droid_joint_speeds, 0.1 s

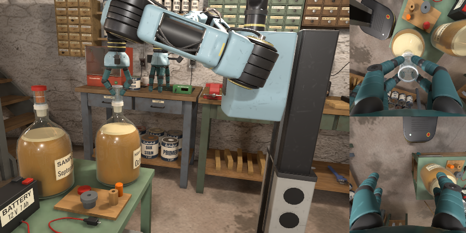R joints 141 45 -127 123 -59 76 152, 379 -162 330, 0 0 -100, 0 100 0, 112, tips 19 -66 131, 19 66 131, -19 66 131, -19 -66 131. L joints 108 15 -98 82 -72 89 90, 484 11 330, 0 -1 -100, 91 42 0, 12, tips 20 14 129, 19 -14 130, -19 -14 129, -19 15 130. Torso joints 732. Base. Camera 123 810 487, 18 -95 -27, -98 -20 4

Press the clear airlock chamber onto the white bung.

[0.00, 0.00, 0.00, 0.00, 0.00, 0.00, 0.00, 0.00, 0.000, 0.000, 0.000, 0.000, 0.000, 0.000, 0.000, 0.000, 0.000, 0.000, 0.000, 0.000, 0.00, 0.00, 0.00, 0.00, 0.00, 0.00, 0.00, 0.69, -0.010, 0.130, 0.011, 0.000, -0.118, 0.010, 0.000, -0.119, 0.011, 0.000, 0.118, 0.010, 0.000, 0.000, 0.000, 0.00]
